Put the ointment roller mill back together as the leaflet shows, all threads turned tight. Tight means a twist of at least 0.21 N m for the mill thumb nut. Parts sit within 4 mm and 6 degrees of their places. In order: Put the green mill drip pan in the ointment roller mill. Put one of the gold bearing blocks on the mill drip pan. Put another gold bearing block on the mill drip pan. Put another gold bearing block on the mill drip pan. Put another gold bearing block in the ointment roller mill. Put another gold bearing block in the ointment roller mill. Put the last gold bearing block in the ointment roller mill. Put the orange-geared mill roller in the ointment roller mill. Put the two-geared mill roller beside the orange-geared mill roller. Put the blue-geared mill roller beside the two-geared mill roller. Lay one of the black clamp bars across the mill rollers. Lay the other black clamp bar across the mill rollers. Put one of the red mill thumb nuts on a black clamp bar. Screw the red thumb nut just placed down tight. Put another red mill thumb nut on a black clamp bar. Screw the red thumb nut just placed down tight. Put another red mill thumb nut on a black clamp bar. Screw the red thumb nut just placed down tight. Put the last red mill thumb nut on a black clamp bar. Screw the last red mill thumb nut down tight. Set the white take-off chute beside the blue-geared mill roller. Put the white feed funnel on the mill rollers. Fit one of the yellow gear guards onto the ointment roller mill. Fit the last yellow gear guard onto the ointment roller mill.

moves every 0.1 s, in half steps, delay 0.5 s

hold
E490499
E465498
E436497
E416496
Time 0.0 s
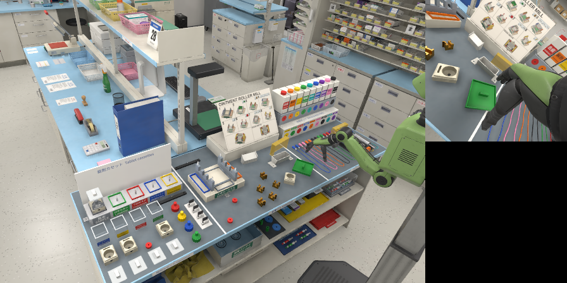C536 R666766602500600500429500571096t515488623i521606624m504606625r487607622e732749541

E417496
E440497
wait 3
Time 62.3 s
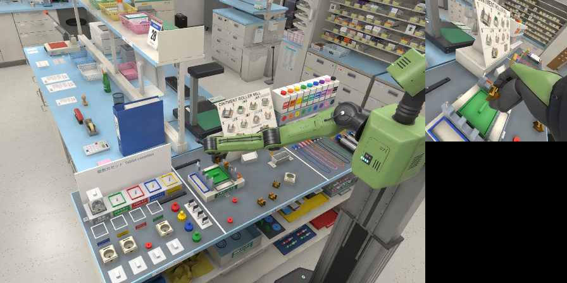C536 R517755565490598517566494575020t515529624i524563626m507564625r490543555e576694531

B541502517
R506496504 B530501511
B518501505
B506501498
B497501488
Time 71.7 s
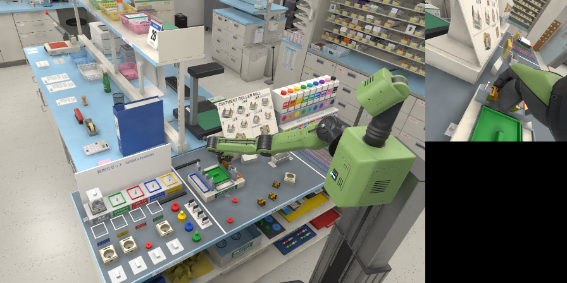C536 R531775591492598516586499551020t514529624i524563626m506564625r490543555e576705537

hold
R500502500t502511497i499494498m500495498
Rt500501500i500499500m500499500
Rt500499500i500501500m500501500
Rt500498500i500503500m500503500
Rt500497500i500504500m500504500
Rt500495500i500507500m500506500r500499502
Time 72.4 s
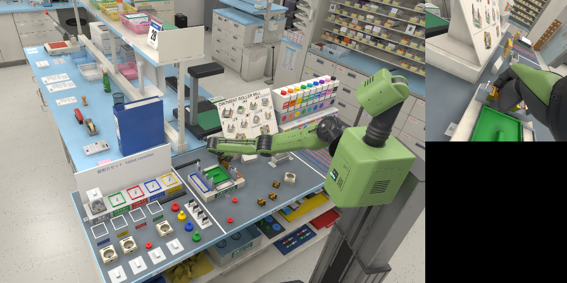C536 R531776591492598516586499551020t514529624i524563626m506564625r490543555e575705537

Rt501496500i500505500m500504500r500498506
Rt501498500r500498508
Rr500498506
Rr500499505
hold
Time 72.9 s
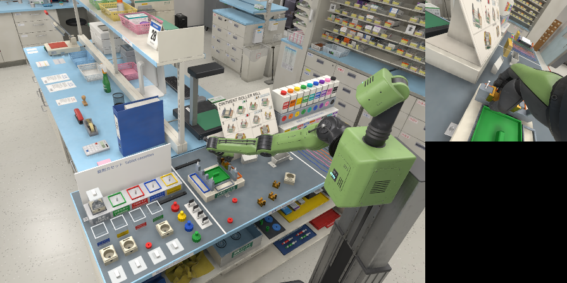C536 R531776591491598516586499551027t514525624i524567626m506568625r490543555e575705537

hold
R498486501501500497500r500500501
R498468501503500497500
R498448501504502494500
R504438500505502491500
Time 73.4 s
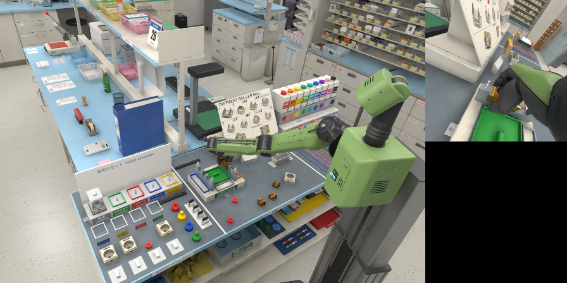C536 R531776591491598516586499551033t515523624i524571626m506571625r490540564e575705537

R525444511510498487500
R548460518513494485500t500496500i500504500m500504500
R569486517516488482500
R584510507516480477500
R588528485513474479500
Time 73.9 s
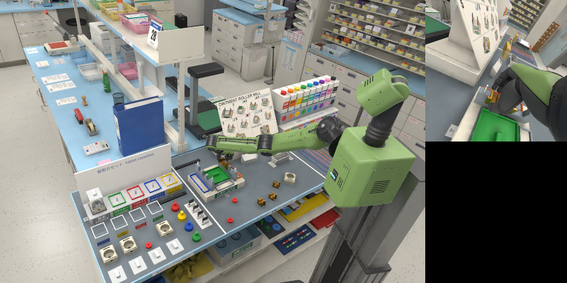C536 R531770591494598517586496551033t515523624i524571626m506571625r490540566e577705538

R581538462508470483500
R572544440501468487500
R562544427493468490500
R549538419489468494500
R538532413483468497500
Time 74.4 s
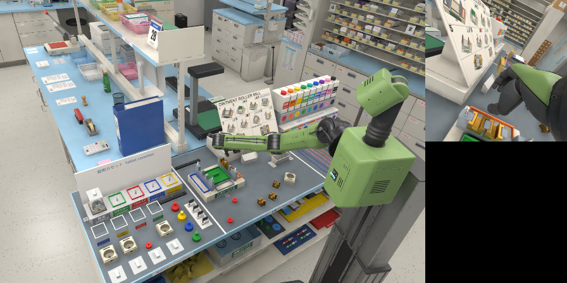C536 R547763594507595530578476558041t515519624i524575626m506575625r490540566e597711547

R527528407479470498500
R518524407478472499500
R509522417478478501500
R501518434483484501500
R498512461489492500500
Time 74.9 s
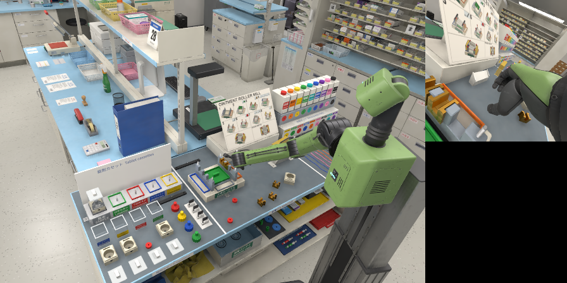C536 R564774577506596529555473579041t515519624i524575626m506575625r490540566e620716547

hold
hold
hold
B499500499
B490500492
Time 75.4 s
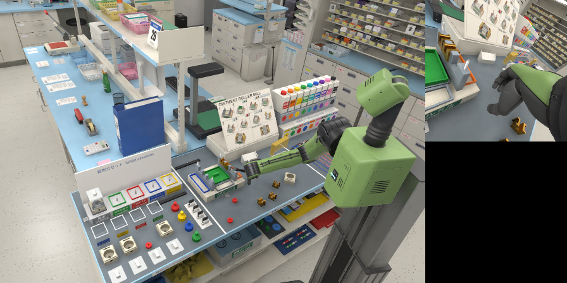C536 R568779557502599513538488592041t515519624i524575626m506575625r490540566e628719543

B476500480
R507500501501500502500 B461501468
B453502462
B452502462
B462501471
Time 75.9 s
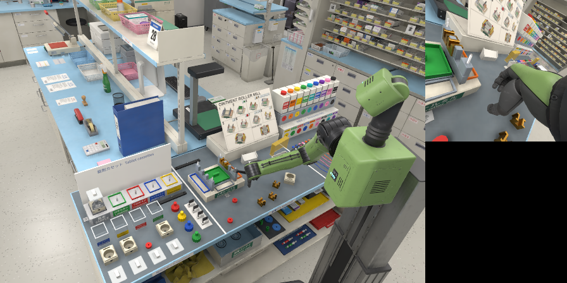C536 R568779555502599511537489592041t515519624i524575626m506575625r490540566e628720542

B478500484
R485500495
hold
hold
hold
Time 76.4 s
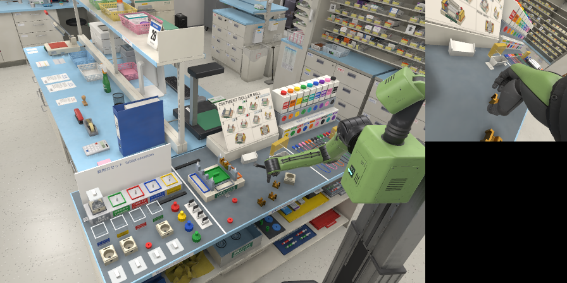C536 R600780566502599511547490587041t515519624i524575626m506575625r490540566e658720546

hold
hold
hold
R496502500
hold
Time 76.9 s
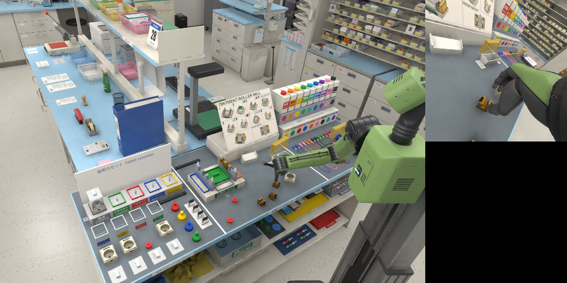C536 R607780568503599511550489586041t515519624i524575626m506575625r490540566e666720547

hold
R502500499500500500500
hold
hold
hold
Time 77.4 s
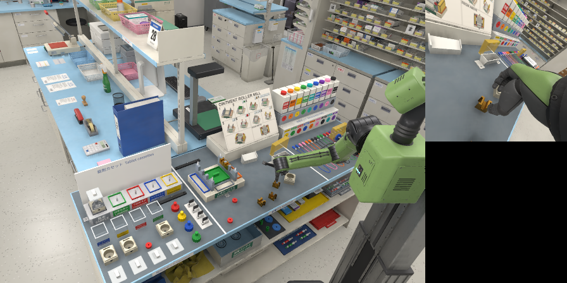C536 R607780568503599511550490586041t515519624i524575626m506575625r490540566e666720547

hold
R498512501498500501500
R495528503497500502500
R495542503495502503500
R497552502492502503500
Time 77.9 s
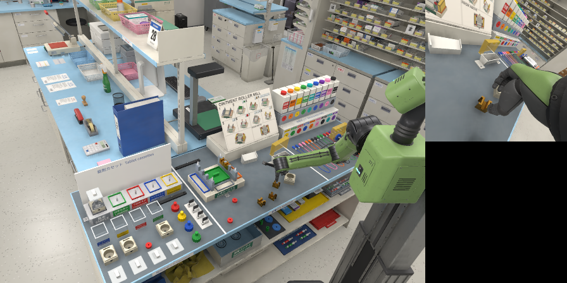C536 R608780568503599510550490586041t515519624i524575626m506575625r490540566e666720547

R498552501494502501500
R500546500494500501500
R500534500497500502500
R500524500497500502500
R500512500
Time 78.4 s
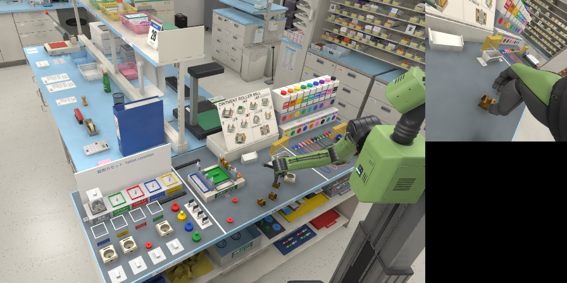C536 R607785568501600508550492586041t515519624i524575626m506575625r490540566e665721545

R500504500
hold
Rt500504500i500495499m500496500
Rt500512500i500487499m500488500
Ri500488500
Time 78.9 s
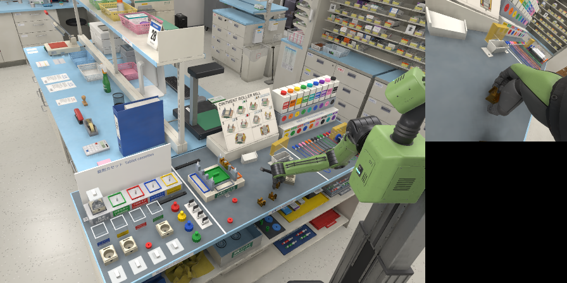C536 R607796568500600503551498586041t515519624i524575626m506575625r490540566e664724542

Rt501512500i500489500m500488500
Rt500511500i500505500m500495500
Rt501504499i499499499m500499499
Rt501512496i499495498m500496497r500501498
Rt502518493i499489497m500491495r500500497
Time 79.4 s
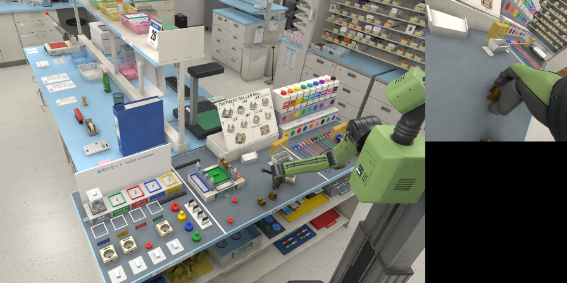C536 R606796568499600502551498586034t514521624i524570625m506571625r490540566e664724541

Rt502520494
Rt502520494i499491498m499490496r500500497
Rr500500497
hold
Rr500500497
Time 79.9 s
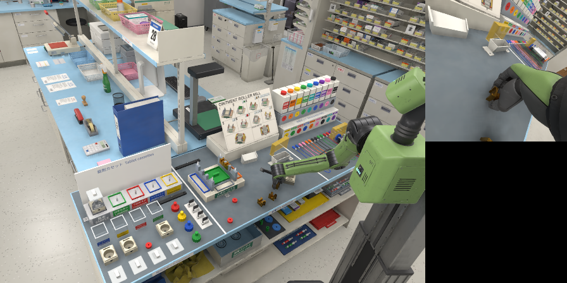C536 R606796568499600502551499586021t515528624i524563625m506564625r490541565e664724541

R505498504
R501486502502500499500
R497472499504500500500m500491497r500501498
R490462504506502499500
R484458512507508496500
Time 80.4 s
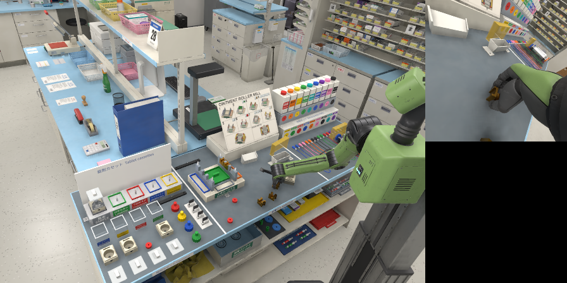C536 R606796568499600502551498586020t515528624i524562625m506563625r490540560e664724541

R460466530508518495500i498491497r500501499
R438474548507528496500
R430476558506534494500
R436472559504534495500r500501499
R444466561503534498500
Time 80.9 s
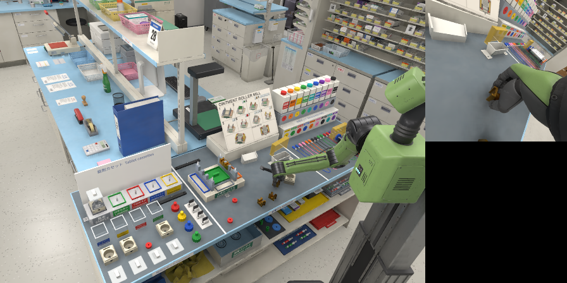C536 R605790569500600505552495585020t515528624i524563625m506563625r490541557e662723543

R453460560504536500500
R460456560503536501500
R467454561501534502500
R474450561499534503500
R486448561498534504500
